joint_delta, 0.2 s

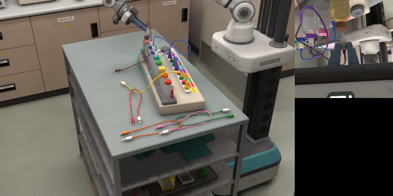R joints 25 51 71 15 111 -165, 530 -159 194, -61 54 -58, -66 -75 0, 14. Torso joints 578. Base. Camera 1173 1487 924, -30 -78 -55, -92 38 -3

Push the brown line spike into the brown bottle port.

R498501502501498502486 B500500500
